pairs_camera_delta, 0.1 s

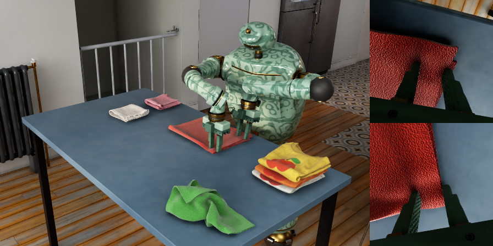R 121 96 1629, -1 92 40, 64 31 -70, 32. L 245 50 1733, -15 95 29, 64 32 -70, 32. Base. Camera 1553, 0 -92 -40

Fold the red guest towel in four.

R: position x=-1 y=+2 z=+2 rotation rx=+0.1 ry=+0.0 rz=-0.1 grip=+1 | L: position x=+0 y=+2 z=+2 rotation rx=+0.1 ry=+0.0 rz=-0.1 grip=+1 | base forward=+0 left=+0 turn_left=+0.0
